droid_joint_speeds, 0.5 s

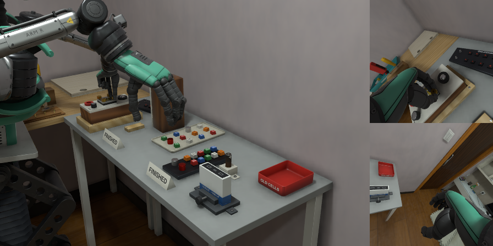R joints 84 138 -54 139 90 -74 48, 261 -479 343, 1 -1 -100, 77 -63 1, 60, tips 15 9 124, 21 84 125, 4 84 125, -12 85 122, -27 87 109. L joints 96 64 -106 114 58 -102 136, 441 342 116, 0 -1 -100, -10 -99 1, 10, tips 16 -34 125, 24 -59 125, 6 -58 126, -10 -40 65, -22 -39 59. Torso joints 264. Base. Camera -43 -1186 645, 43 82 -39, 88 -47 -3

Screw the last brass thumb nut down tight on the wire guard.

[0.00, 0.00, 0.00, 0.00, 0.00, 0.00, 0.00, 0.37, 0.000, 0.000, 0.000, 0.000, 0.000, 0.000, 0.000, 0.000, 0.000, 0.000, 0.000, 0.000, 0.000, 0.000, 0.000, 0.08, 0.73, -0.13, 0.40, -0.47, 1.27, -1.89, 1.00, -0.002, -0.004, -0.002, 0.000, 0.004, -0.001, 0.000, 0.003, -0.001, 0.000, 0.000, -0.008, -0.001, 0.000, -0.005, 0.000, 0.000, 0.000, 0.000]
